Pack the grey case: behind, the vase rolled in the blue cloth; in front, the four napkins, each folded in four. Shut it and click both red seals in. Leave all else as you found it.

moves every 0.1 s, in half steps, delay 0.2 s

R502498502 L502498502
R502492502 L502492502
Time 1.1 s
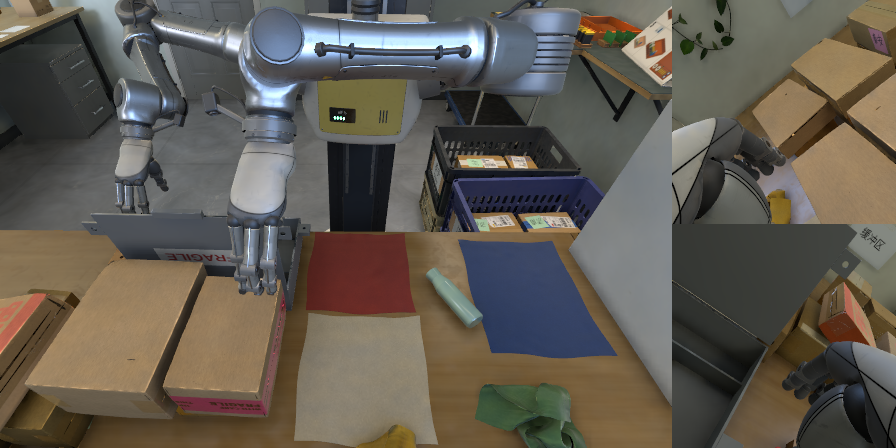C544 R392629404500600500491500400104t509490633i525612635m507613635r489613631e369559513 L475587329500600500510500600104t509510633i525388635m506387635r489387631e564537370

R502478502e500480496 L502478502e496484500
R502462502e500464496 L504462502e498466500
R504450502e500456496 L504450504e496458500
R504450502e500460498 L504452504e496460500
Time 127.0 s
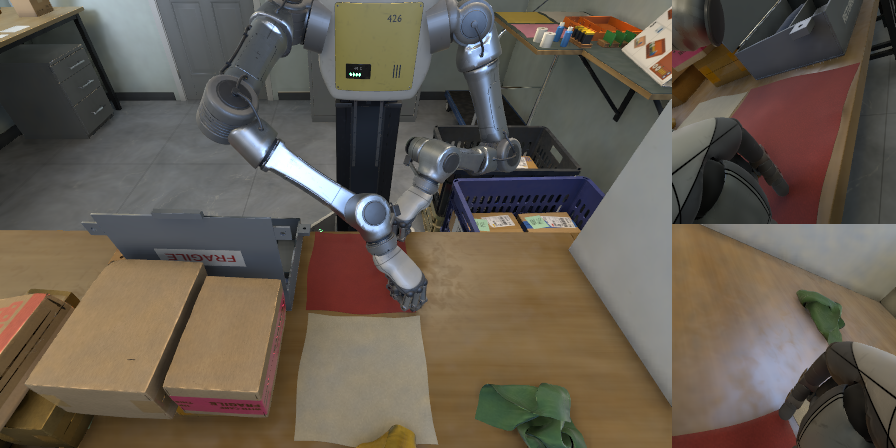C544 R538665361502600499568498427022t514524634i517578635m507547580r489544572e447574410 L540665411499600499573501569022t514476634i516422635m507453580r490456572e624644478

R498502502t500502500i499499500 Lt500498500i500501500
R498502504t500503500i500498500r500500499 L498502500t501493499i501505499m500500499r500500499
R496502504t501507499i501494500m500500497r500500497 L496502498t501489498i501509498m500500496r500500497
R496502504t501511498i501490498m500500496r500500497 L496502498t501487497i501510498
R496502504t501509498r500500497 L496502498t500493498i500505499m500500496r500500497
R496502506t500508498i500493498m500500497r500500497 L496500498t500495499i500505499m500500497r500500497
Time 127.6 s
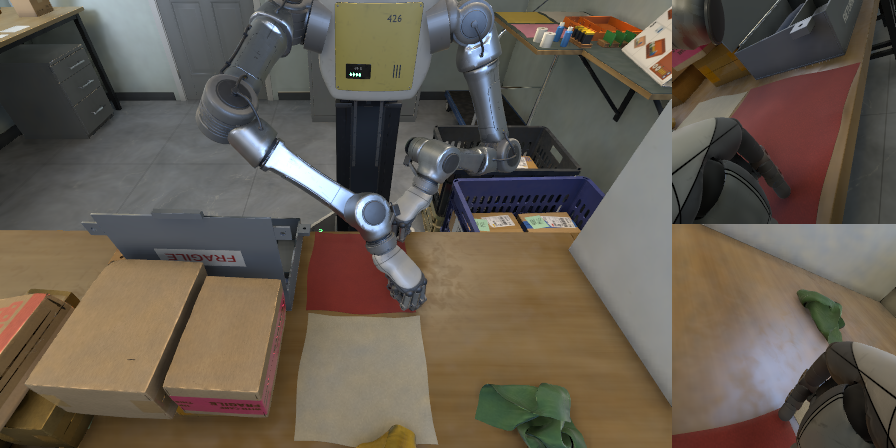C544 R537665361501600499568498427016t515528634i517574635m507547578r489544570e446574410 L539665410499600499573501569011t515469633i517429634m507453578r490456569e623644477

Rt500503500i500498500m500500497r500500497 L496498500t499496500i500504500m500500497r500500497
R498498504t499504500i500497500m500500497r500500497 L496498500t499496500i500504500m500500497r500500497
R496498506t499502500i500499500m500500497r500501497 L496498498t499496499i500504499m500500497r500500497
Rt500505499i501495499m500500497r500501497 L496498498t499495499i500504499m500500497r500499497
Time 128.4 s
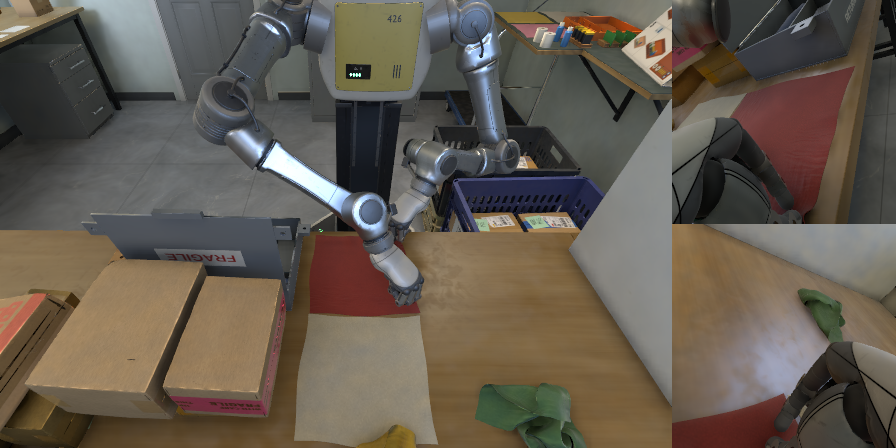C544 R536665362502600499568498427000t517541632i518562633m507547570r489545562e444575410 L538665409499600499573501569000t518457631i518440632m507453569r490455562e622644476

R496500506t500501502 L498498498t499503502i499498502
Rt500501501i500496500 L498500498i500502501
R496502506t500502500i500496500 L496502498t500498500i500504500
Rt500501500i500495500 Li500502500
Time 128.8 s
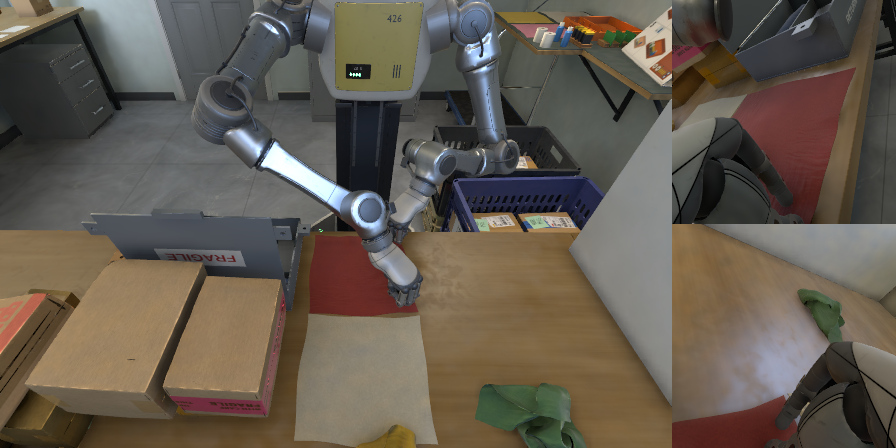C544 R536665363502600499568498427001t517540634i517566635m507547580r489543571e443575411 L537665408499600499573501569001t517461634i517435635m507453579r490456571e621644475

R498502506t500503500i500495500 L498502500t501493498i501505498m500500499r500500498
R496502506i500495500 L496502498t501490497i502509497m500500496r500500497
Rt501503501i501494500 Lt501490497i502509497r500500497
Rt500503500i501493499 Lt500494498i501506498m500500497r500500497
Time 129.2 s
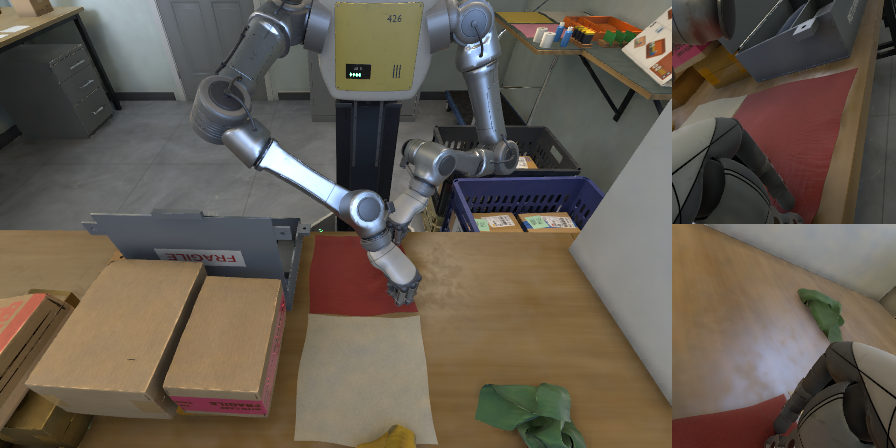C544 R535665364502600499568498427000t517542634i517562636m507547580r489544571e442575411 L537665408499600499573501569000t517457633i518440634m507453579r490456570e621645475

Rt500504500i501491498 Lt500495498m500500497r500500497
Rt501505500i501493498 Lt500494498m500500497r500500497
Lt500494498m500500497r500500497
Rt500504498 Lt500495498m500500497r500499497
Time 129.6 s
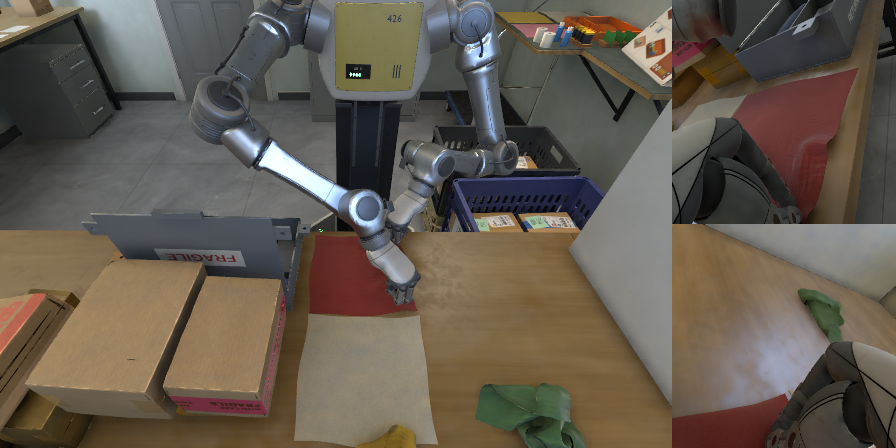C544 R535665364502600499568498427000t518545635i518557636m507547580r489544571e442575411 L536665408499600499573501569000t518454632i518443634m507453574r490456566e621645475

Rt501509496i502489496m500500498r500500498 Lt500495498m500500497r500499497
Rt502513495i503485495m500500496r500500497 Lt500495498m500500497
Rt502514496i503485495r500500497 Lt500494498m500499497r499499498
Rt501513496m500500497r500500497 Lt500494498
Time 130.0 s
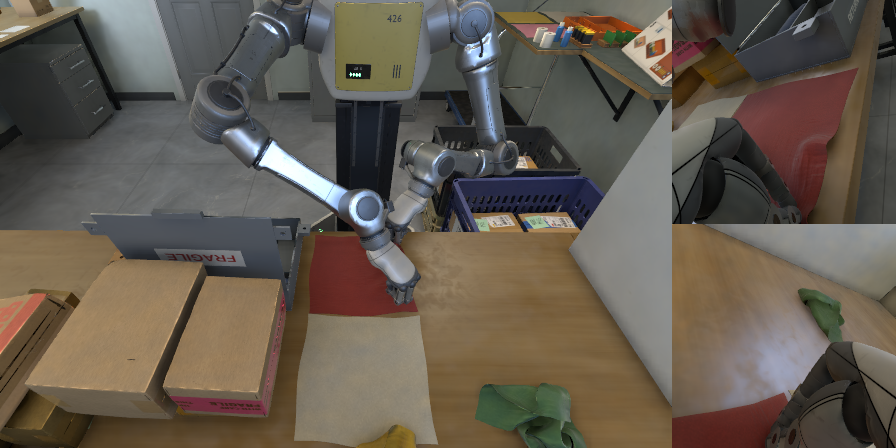C544 R535665364502600499568498427000t518545635i518557636m507547579r489544570e442575411 L536665408499600499573501569000t518454632i518443634m507453571r490455562e621645475

Rt501513495m500500497r500500497 Lt500494498r500499499
Rt502513495m500500497r500500497 Lt500495498r500499499
Rt501513495m500500497r500500497 Lt500495498
Rt501513495m500500497r500501497 Lt500495498
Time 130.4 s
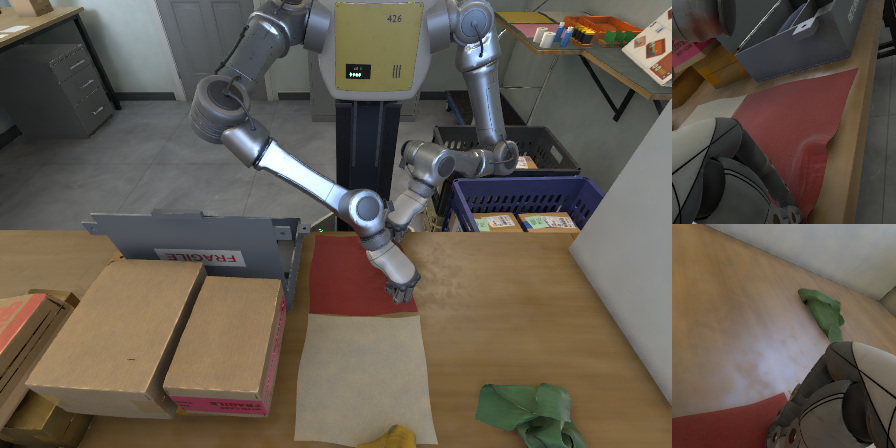C544 R535665364502600499568498427000t518546635i520556636m507547574r489544566e442575411 L536665408499600499573501569000t518454632i518443634m507452568r489454561e621645475

Rt501513495m500500497r500501497 Lt500494498
Rt501513496m500500497 Lt500494498
Rt501513496m500501497r500501498 Lt500495498
Rt501513496 Lt500495498
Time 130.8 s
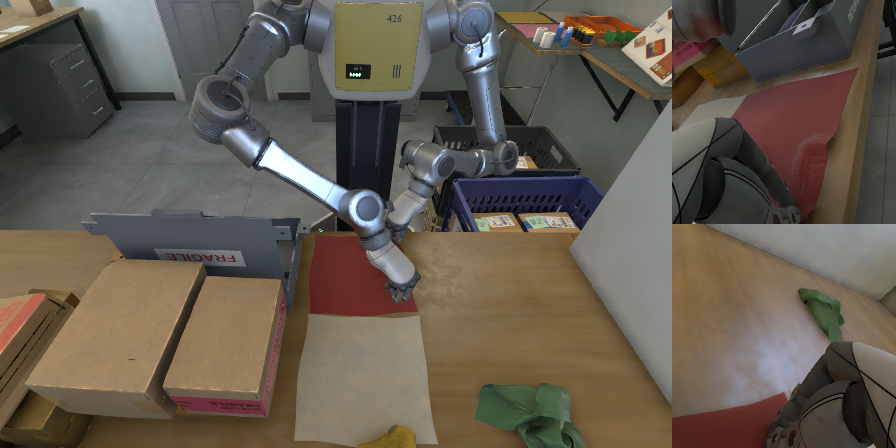C544 R535665364502600499568498427000t518546635i520556636m507547571r489545562e442575411 L536665408499600499573501569000t518454632i518443634m507452568r489454560e621645475

Rt501513495m500501499r500502499 Lt500495498
Rt501513495m500501499 Lt500494498
Rt501513495 Lt500495498
Rt501513495 Lt500495498
Rt501513496 Lt500495498
Rt501513496 Lt500494498
Rt501513496 Lt500494498
Rt501513495 Lt500495498
Rt501513495 Lt500495498
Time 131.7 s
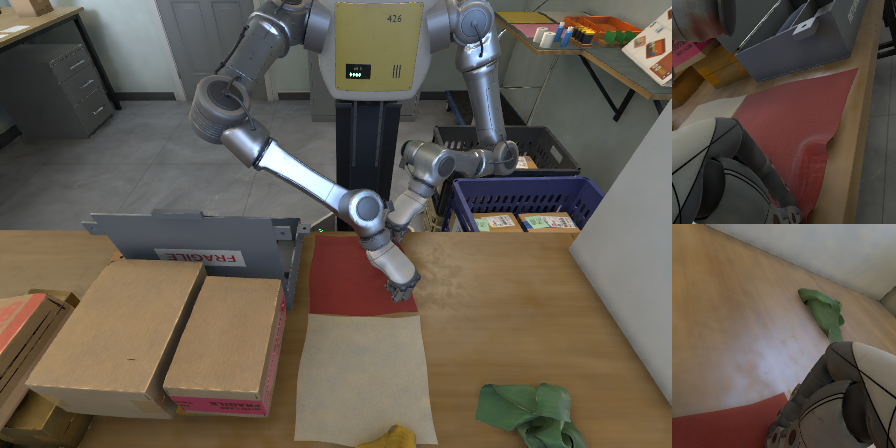C544 R535665364502600499568498427000t518545635i520556636m507549567r489547560e442575411 L536665408499600499573501569000t518454632i518443634m507452568r489454560e621645475

Rt501513495 Lt500495498
Rt501513495 Lt500495498
Rt501513495 Lt500495498
Rt501513496 Lt500494498
Rt501513496 Lt500494499
Rt501513496 Lt500494499
Rt501513495 Lt500494498
Rt501513495 Lt500494498i501507498
Rt501513495 Lt500494498
Rt501513495 Lt500494498
Rt501513496 Lt500494498
Rt501513496 Lt500493498
Rt501510497i500489496 Lt500493497i501507497
R500502502t501512496i500486495 Lt500493497
R500498502t501513496i501486495 Lt500493497
R500494502t501509497i502490497m500499503r500499502 Lt500493498
R500492502t501504498i501496498m500498508r500497507 Lt500493498
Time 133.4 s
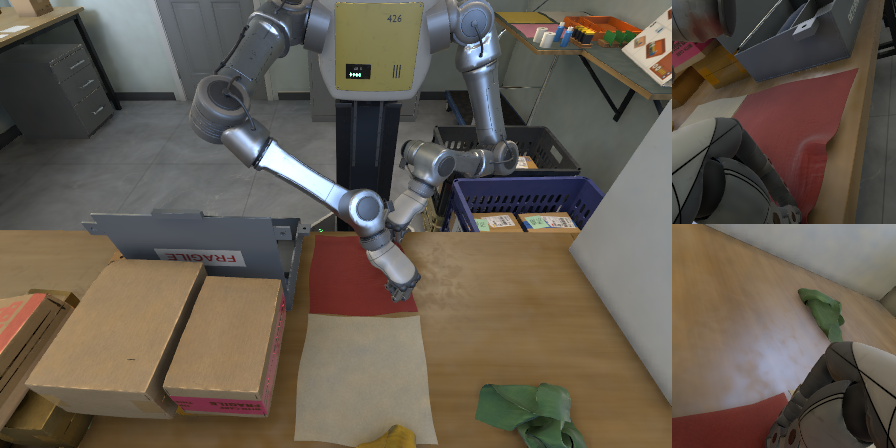C544 R535665364502600499568498427000t518545635i518556636m507549567r489547560e442575411 L536665408499600499573501569000t518454633i518443634m507452568r489454560e621645475

R500490502t499497499i499503500m500501509r500499508 Lt500493498
R500492502t500501499i499500500m500499508r500499506 Lt500493498
R500494500500500502500t500499499i499504500m500500506r500499505 Lt500493498
R502496500502500502500t501503500i500501500m500499503 Lt500493498
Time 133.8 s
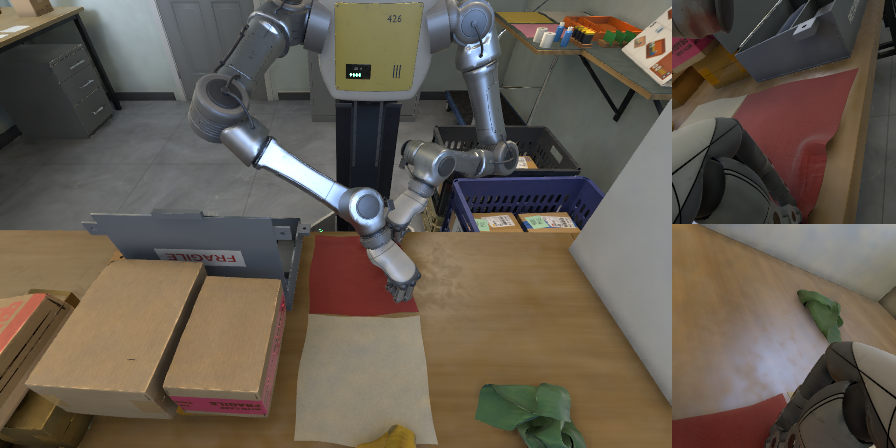C544 R535663364502600499568498427000t517542635i518555636m507548577r489545568e442574411 L536665408499600499573501569000t518454633i518442634m507452568r489454560e621645475

R506498498502500502500t500499500i500504500 Lt500493497
R508498496502500502500t500502500i499503500 Lt500493497
R508498496502500504500t500498499i499507500 Lt500493497
R510498496t501503499i500501500 Lt500493498
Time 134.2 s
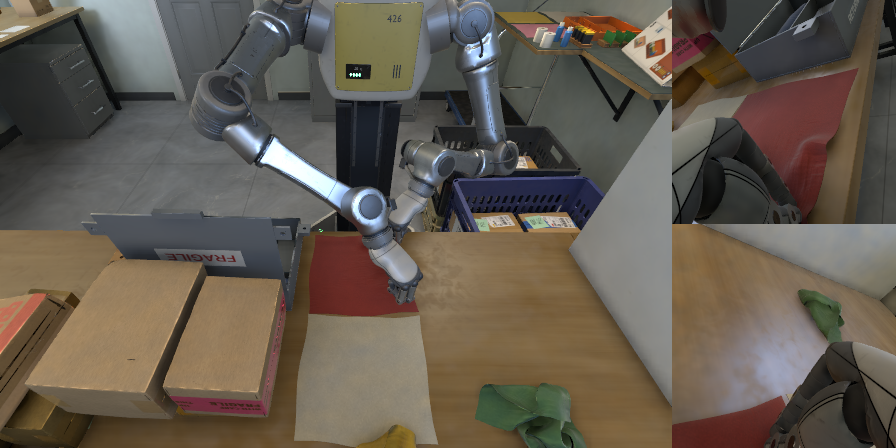C544 R536663363500600500568500427000t517541635i518555635m507547580r489543572e444572410 L536665408499600499573501569000t518453633i518442634m507452568r489454560e621645475

R510498496502500502500t500500499i500503500 Lt500493498
R510500496t500499500i500502500 Lt500493498
R508500496502500502500t499495501i499506500 Lt500493497
R506498498t499492501i499508500 Lt500493497
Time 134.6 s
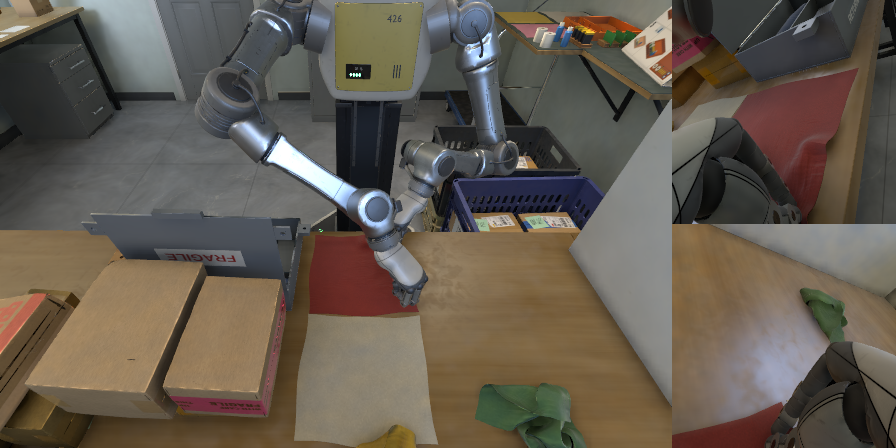C544 R538663362498600502568502427000t517541634i518559636m507547580r489543572e448570409 L536665408499600499573501569000t518454633i518442634m507452568r489454560e621645475

Rt499490500i499510500 Lt500493497
Rt498489500i499511500 Lt500493498
Rt498489500i499511500 Lt500494498
Rt499491500i500509500 Lt500493498
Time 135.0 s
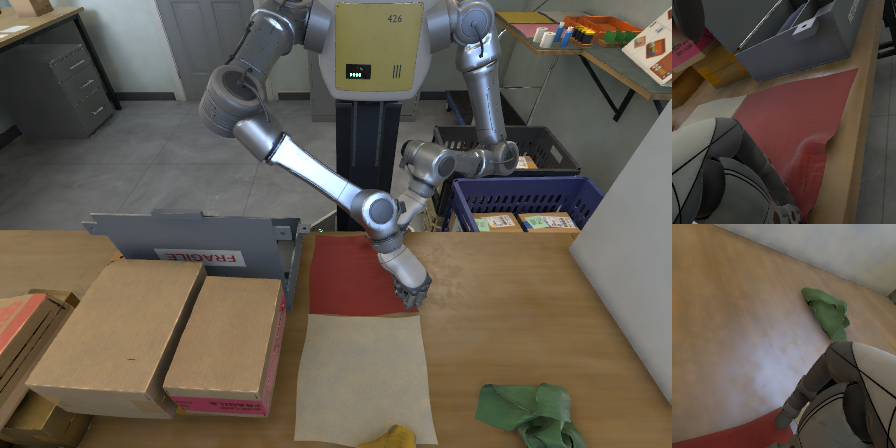C544 R539663362498600503568503427012t515531635i517570636m507547580r489543572e450569408 L536665408499600499573501569000t518453633i518442634m507452568r489454560e621645475

Ri500506500 Lt500493498
R498502502 Lt500493497
R498510502 Lt500493497
R500514502 Lt500493497
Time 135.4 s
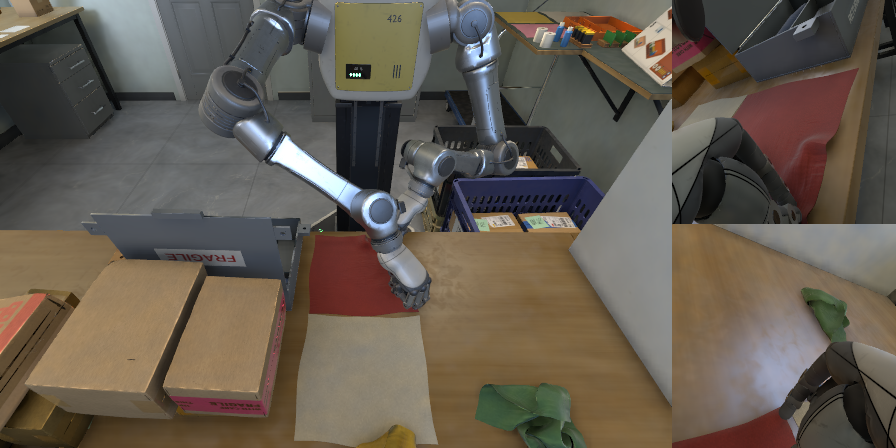C544 R539664362498600502568503427025t514522635i516580636m507547580r489543572e450570408 L536665408499600499573501569000t518453633i518442634m507452568r489454560e621645475

Lt500494498
Lt500494498
Lt500494498
Lt500493498
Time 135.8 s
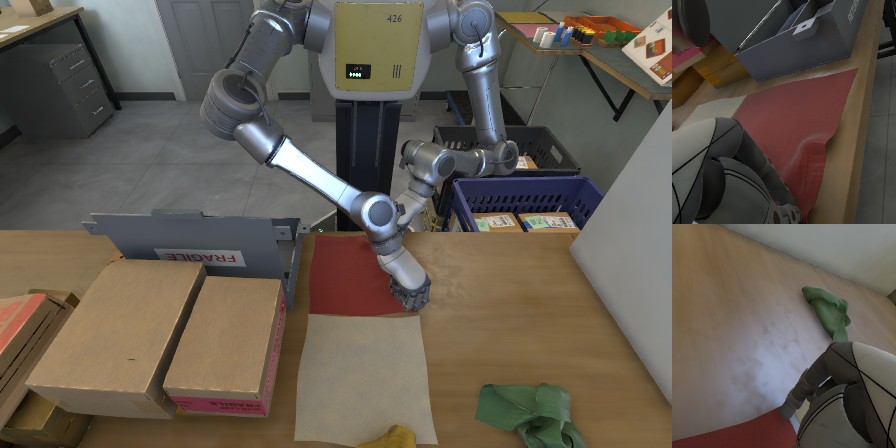C544 R539665361498600502568503427025t514522635i516579635m507547580r489543572e450571408 L536665408499600499573501569000t518454633i518442634m507452568r489454560e621644475

Rt501502500i500499500 Lt500493498
R496506504e506496498 Lt500493497
R496506506t501504500i500498500 Lt500493497
R494504508502500502500t500504499i500497500 Lt500493497
R494506508t501508498i501492499m500500498r500500497 Lt500494498
R494506508t501511498i502487498m500500496 Lt500493498
